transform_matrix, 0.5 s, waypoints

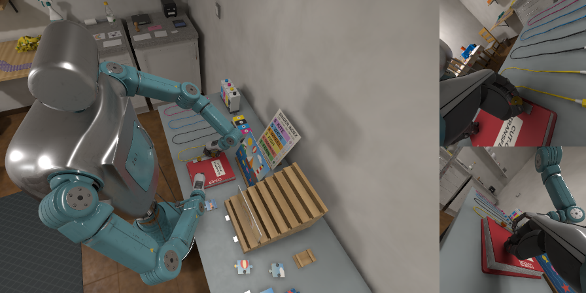R 321 55 37, 12 50 -86, 19 84 51, 0, tips 15 48 122, 24 52 126, 7 52 126. L 394 202 45, 1 -1 -100, 95 -30 1, 18, tips 16 -31 124, 24 -64 125, 6 -64 124. Base. Camera 362 -462 1020, 6 59 -80, 100 -8 1
right matrix: -0.974 0.194 0.116 0.321 0.226 0.837 0.499 0.055 0.000 0.512 -0.859 0.037; gripper: 0.000; thumb: 0.015 0.048 0.122; index: 0.024 0.052 0.126; middle: 0.007 0.052 0.126
left matrix: 0.301 0.954 0.012 0.394 0.954 -0.301 -0.006 0.202 -0.002 0.013 -1.000 0.045; gripper: 0.018; thumb: 0.016 -0.031 0.124; index: 0.024 -0.064 0.125; middle: 0.006 -0.064 0.124
base: 0.000 0.000 0.000

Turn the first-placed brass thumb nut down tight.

right matrix: -0.973 0.199 0.114 0.321 0.229 0.843 0.486 0.053 0.001 0.499 -0.866 0.028; thumb: 0.016 0.047 0.122; index: 0.023 0.048 0.124; middle: 0.006 0.047 0.124
left matrix: -0.285 0.959 0.004 0.391 0.958 0.285 -0.008 0.199 -0.009 0.001 -1.000 0.045; gripper: 0.024; thumb: 0.017 -0.027 0.124; index: 0.024 -0.067 0.124; middle: 0.006 -0.067 0.124
